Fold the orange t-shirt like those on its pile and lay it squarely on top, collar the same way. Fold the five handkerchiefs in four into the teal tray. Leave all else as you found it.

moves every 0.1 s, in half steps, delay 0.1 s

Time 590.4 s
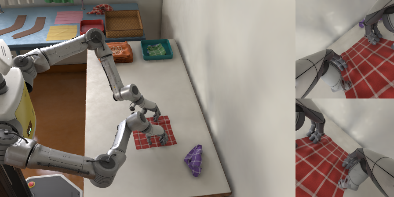C543 R520818508500600500596500526043t514521634i525580635m506580635r489581631e464755418 L513818549501600500401501490043t514479634i525420636m507420635r489419631e434715596

hold
hold
Rt501503500i500497500m500497500r500496500 Lt501497500i500504500m500504500r500503500
R498508498t501505500i500496500m500496500r500495500 Lt501495500i500506500m500505500r500505500
Rm500496500r500495500 Lm500505500
Ri500496500m500496500r500495500 Lt501495500i500506500m500505500r500505500
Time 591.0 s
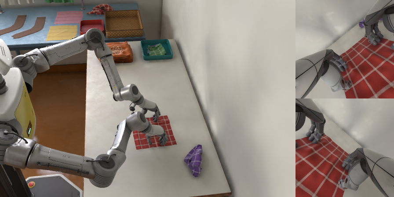C543 R520818508499600500596501526039t514523634i525578635m506577635r489577631e464755418 L513818549501600500400501490037t514476634i525423636m507424635r489423631e434715596

R498506496t501505500i500496500m500496500r500495500 Lt501496500i500506500m500505500r500505500
Rm500496500r500495500 L496506500t501496500i500506500m500505500r500505500
R500506498t501505500i500496500m500496500r500495500 Lt501496500i500506500m500505500r500505500
Rt501505500i500496500m500496500r500495500 Lt501496500i500506500m500505500r500505500
Rt501505500m500496500r500495500 Lt501495500i500506500m500505500r500505500
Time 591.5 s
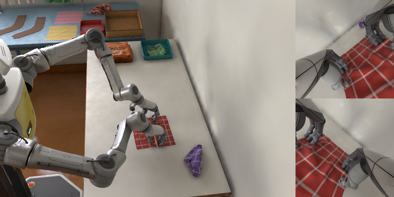C543 R520818508499600500596501526030t514526634i525572635m506572635r489569631e464755418 L513818549501600500400501490025t515471634i525430636m507431635r489430631e434715596

Rt501506500i500496501m500496501r500495500 Lt501495500i500507500m500505500r500505500
Rt501506500m500496501r500495500 Lt501495500i500507500m500505500r500505500
Rt501506500i500496500m500495500r500495500 Lt501495500i499507500m500505500r500505500
R496506497t501505500i500494500m500494500r500495500 Lt501496500i499507499m500505500r500505500
R496506497t501505500i500494500m500494500r500495500 Lt501495500i500507499m500506500r500505500
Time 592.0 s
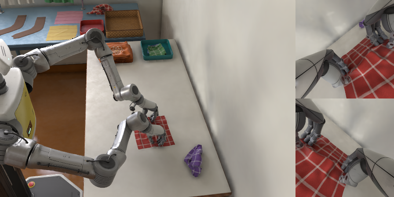C543 R521818508500600500596500526017t516533635i525567636m506565635r489562631e464755418 L513818549501600500400501490009t516464634i525440636m507439636r489438631e434715596

Rt501505500i500495500m500495500r500495500 Lt501495500i500506499m500506500r500505500
Rt501505500i500494500m500494500r500495500 Li500505500m500505500r500505500
Rt501505500i500494500m500495500r500494500 Lt501495500i500504499m500505500r500505500
Rt501506500i500494500m500494500 Lt501494500r500505500
R498508498t501506500i500494500m500494500 Lt501495499m500502499r500504500
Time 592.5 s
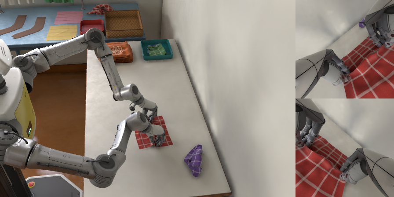C543 R520818508499600500596501526001t517540635i525557636m506556636r489553632e464755418 L513818549500600500400500490000t516462635i526446635m507446636r489445632e434715596

Rt501506500i500494499 Lt501489497i498505499m499504498
R498508496t501506498i500496498m500497498 L498506500t502487496i498507498m499505498
R498508496t502513496i499493497m500495497 Lt501487496
Rt502515495i498492497m500494497 Lt501487496m500505498
Rt502514496 Lt502487496
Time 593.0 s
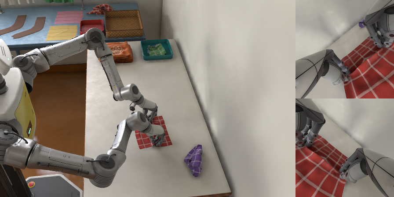C543 R520818508499600500596501526000t517540635i526555636m507555636r489552632e464755418 L513818549500600500400500490000t516461635i526447635m506447636r489449631e434715596

R498506498t502514496m499494498 Lt502487496
Rt502514496 Lt502487496
Rt502515496 Lt502486496
Rt502515496 Lt502486496i498506498
Rt502515496 Lt502486496
Rt502514496 Lt502486496
Rt502514495 L498508498t502486496
Rt502514495 Lt502486496
Rt502514495 L498506500t502486496
Rt502515496 Lt502486496
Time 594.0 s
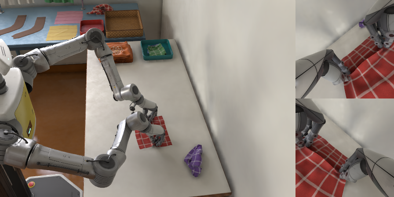C543 R520818508499600500596501526000t517540635i526554636m507554636r489552632e464755418 L513818549500600500400500490000t516462635i526448635m507447636r489449631e434715596

R498506496t502515496 Lt502486496
Rt502515496 Lt502486496
Rt502515496 Lt502486496
Rt502515496 Lt502486496
Rt502515496 Lt502486496
Rt502514495 Lt502486496
Rt502514495 Lt502486496
Rt502514495 Lt502486496
Rt502515496 Lt502486496
Rt502520493i497490496m500493496 Lt502480494i497508497m499507497
Rt503528489i496486494m499491495 Lt503473490i496512495m499509496
Rt504529489 Lt503472489i496513494m499509495
Rt503528489 Lt503472489
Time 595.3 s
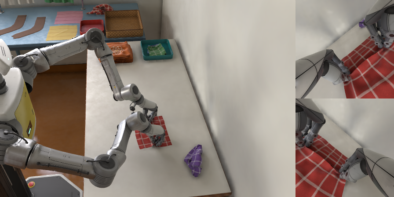C543 R520818508499600500596501526000t517540635i526554636m507554636r489552632e464755418 L513818549500600500400500490000t516461636i525448635m506447636r489449631e434715596

R498502498t503528488 L498504500t503472489
R500496498t503528488 L498496500t503472489
R500488498t503528489 L498488500t503472489
R498476496500498500500t503527489 L498476498t503472489
R498468496t503527489 L496468499t503472489
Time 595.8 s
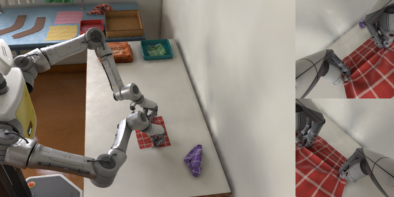C543 R520817508499600500596501527000t517541635i527553636m506554636r489552632e464754418 L513816549500600500400500490000t517460635i528449635m506447636r489449631e434714596

R498468498t503527489 L496468499t503473489
R498472498t503527489 L498472498500500502500t503473489
R500472498t503527489 L500472498t503473489
R500470498t503527489 L500472498t503473489
R498470498t503527489 L500470500502502500500t503473489e501474492
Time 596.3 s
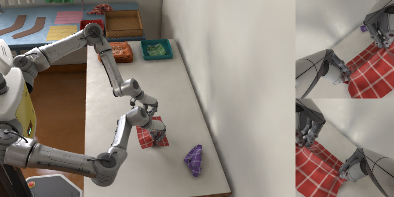C543 R521809508499600500596501527000t517541635i527553636m506554636r489552632e465751417 L513809549499600500401499490000t517460635i528449635m506447636r489449631e433708597

R498470498500502500500t503527489 L500470500t503473489
R498472498t503527489e504482503 L500470498500502500500t503473489
R498472498500502500500t503527489e504482503 L500472500t503473489
R500470498t503527489e504484503 L502472500500504500500t503473489
R500470496500504500500t503527489e504484503 L502472500t503473489
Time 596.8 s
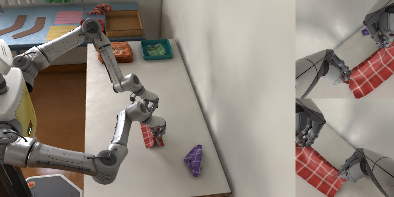C543 R520800508499600500597501526000t517541635i527553636m506554636r489552632e467745416 L514800549499600500400499493000t517460635i528448635m506448636r489449631e431700596

R500470498t503527489 L502470500500502500500t503473489
R498470498500502500500t503527489 L502470500500502500500t503473489
R498470498500502500500t503527489 L502472500500504500500t503473489
R498474498500502500500t503527489 L504474500t503473489
R500480498500502500500t503527489 L502478500t503473489
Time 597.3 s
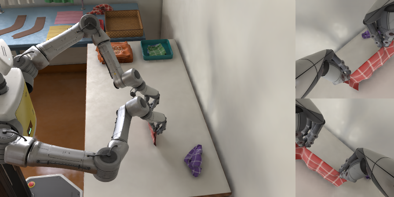C543 R521793508499600500597501523000t517541635i527553636m506554636r489552632e468742416 L515794549499600500400499495000t517460635i528448635m506448636r489449631e430696596

R500486496t503527489 L502486498t503473489
Rt503527489 L500492498t503473489
R498496498t503527489 Lt503473489
Rt503527489 Lt503473489
Rt503527489 Lt503473489
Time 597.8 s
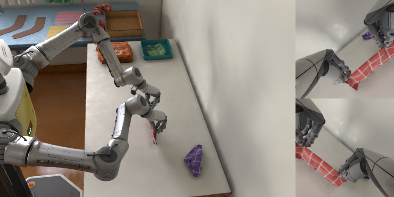C543 R521791508499600500597501523000t517541635i527553636m506554636r489552632e468740416 L515791549499600500400499495000t517460635i528448635m506448636r489449631e430694596

Rt503527489 Lt503473489
Rt503527489 Lt503473489
Rt503527489 Lt503473489
Rt503527489 Lt503473489
Rt503527489 Lt503473489
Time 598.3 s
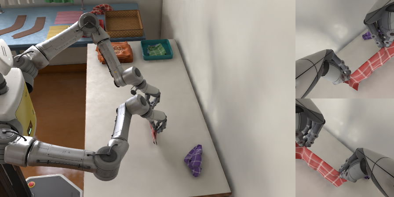C543 R521791508499600500597501523000t517541635i527553636m506554636r489552632e468740416 L515791549499600500400499495000t517460635i528448635m506448636r489449631e430694596

Rt503527489 Lt503473489
Rt503527489 Lt503473489
Rt503527489 Lt503473489
Rt503527489 Lt503473489
R498500498t503527489 L498500498t503473489
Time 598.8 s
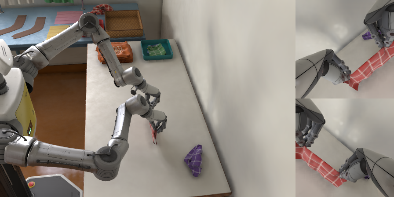C543 R521791508499600500597501523000t517541635i527553636m506554636r489552632e468740416 L515791549499600500400499495000t517460635i528448635m506448636r489449631e430694596

R494504497t503527489 L492504497t503473489
R487510496t503527489 L486510498502502500500t503473489
R479518496500502498500t503527489 L479516496t503473489
R473522495t503527489 L473520495t503473489
R469522494t503527489 L469522494t503473489e497518510
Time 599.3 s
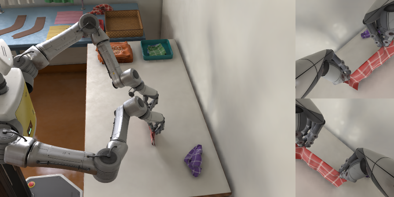C543 R518795508500600500598500522000t517541635i527553636m506554636r489552632e467742416 L512794549499600501400500496000t517460635i528448635m506448636r489449631e429695597

R467518494t503527489 L467520494t503473489e497518510
R465516494t503527489 L467516494500500498500t503473489e495514511
R465516494t503527489 L465516494t503473489
R465518494500500498500t503527489 L465516494t503473489
R467516494500500496500t503527489e495514493 L465516494500500498500t503473489
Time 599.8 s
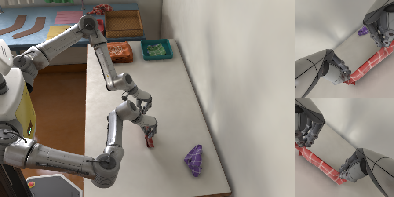C543 R509800507500600500598500522000t517541635i527553636m506554636r489552632e466747413 L503800548501600501400501496000t517460635i528448635m506448636r489449631e427700601

R465516492501500496500t503527489e495514491 L465518494500500496500t503473489
R465516492t503527489e495516491 L465516494500500496500t503473489
R467518494500500496500t503527489e493520493 L465518494500500496500t503473489
R467518494500500496500t503527489e493520495 L467518494500502496500t503473489
R465518494501500496500t503527489e493518493 L467518494501502494500t503473489
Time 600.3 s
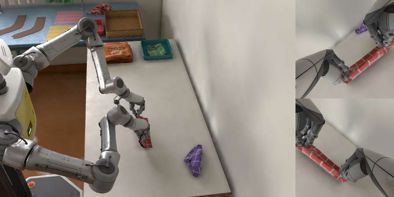C543 R500805506505600501598495522000t517541635i527553636m506554636r489552632e465752410 L495805546504600500400504496000t517460635i528448635m506448636r489449631e424705606

R467518494501500496500t503527489 L465518494501500494500t503473489
R467520494501500496500t503527489 L467518494500500496500t503473489
R465520494501500496500t503527489 L465520494500500496500t503473489
R467518494500500496500t503527489 L465520494t503473490
R467518494500500496500t503527489 L467518494500500498500t503473490
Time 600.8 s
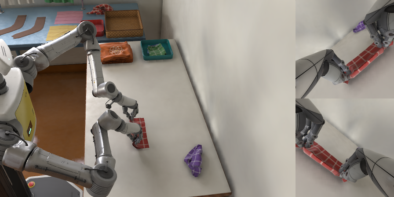C543 R491810504509600502597491521000t517541635i527553636m506554636r489552632e462757408 L486810545509600501400509496000t517460635i528448635m506448636r489449631e421713609

R467518494t503527489 L467518496500500496500t503473489e497520504
R467520494502500498500t503527489 L467518496t503473489
R471516493t503527489 L473514495502500498500t503473489
R479510494500500498500t503527489 L479510494502500498500t503473489
R488506497t503527489 L485506496t503474489
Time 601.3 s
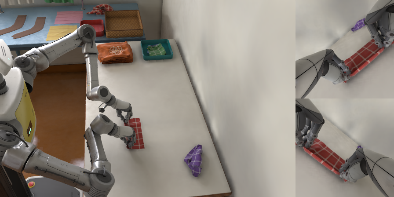C543 R484815503512599503597488521000t517541635i527553636m506554636r489552632e460763408 L478815544512599501401512496000t517459635i528448635m506447636r489449631e420718611

Rt503527489 Lt503474489
R498498498t503527489 Lt503474489
Rt503527489 Lt503473489
Rt503527489 Lt503473489
Rt503527489 Lt503473489
R496498497t503525490i495488495m500492496r500501500 L498498498t503476490i494511495m500507496r500499500
R492498497t501510495i498500499m501503498r500510501 L492498497t501490495i496499499m501495499r500490501
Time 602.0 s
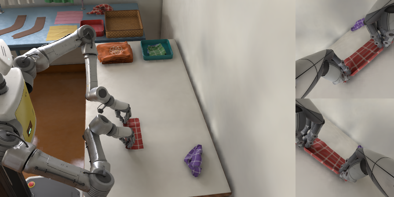C543 R483816503512599502597488521000t517541635i527553636m506554636r489552632e459764408 L477816544512599501401512496000t517459635i528448635m506447636r489449631e420719611

R487500496t498490499i499517501m501513499r500518501e502496498 L486498498t498509499i499484501m501483500r500481501
R485500496t497479499i500523500m500527501r500530501 L486498498t497520499i499477500m500471501r500470501
R486498498500500502500t496475500i499522499m500523500r500521499 L485500496500500502500t496523501i501475500m499477500r500479500
R484498498t498486500i499514499m500514500r500510499 L485500496t498514500i498485499m499488499r500490499
R483498496i499505499m500503499r500502499 L485498496i498494500m500498499r500498499
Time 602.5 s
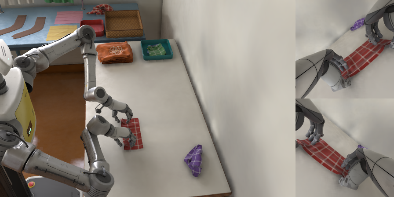C543 R479816503511599502597489521040t514523634i526577636m507580636r489581632e459764408 L474816544511599501401511496040t514477634i527422636m506420636r489419632e419720612

R485498496 L485498496r500500499
R486498498 L485498496498500502500
R486498498500500502500 L485498496
R485500496 L485498496t500499500
R485500496 L485498496
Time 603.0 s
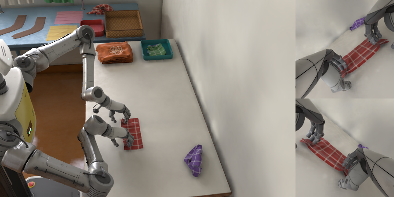C543 R476816502510599502597489521043t514521634i525580635m507581635r489581632e459766407 L470816543510599500401510496044t514480634i525420636m507420635r489419631e418720613

R483498496 L485498496e504496498
R483498496500500502500 L484500498
R485500496 L483500496500500502500
R486500498 L485498496
R486498498 L486498498
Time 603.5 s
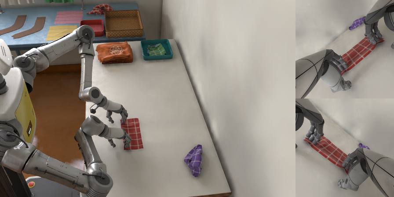C543 R472816502509600503597490521043t514521634i525580635m507581635r489581632e458767407 L466816543509600500401509496043t514479634i525420636m507420635r489419631e417720613

R485498496 L486500498
R487498496498500502500 L487500496500500502500
L492498497
hold
R498498498
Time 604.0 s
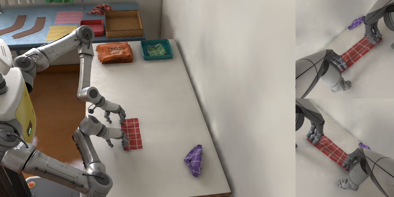C543 R469816501508600502597492522043t514521634i525580635m507581635r489581632e457768407 L464816542508600500400508496043t514479634i525420636m507420635r489419631e417721614

hold
R498494498 L500492498500502500500
R498482498500498500500e508484499 L500480498500506500500
R500470498500496502500e512476497 L498468498500512502500
R500460496500496504500e511474495 L498458496500518504500
R501456494499498504500e512474497 L501456496500520504500
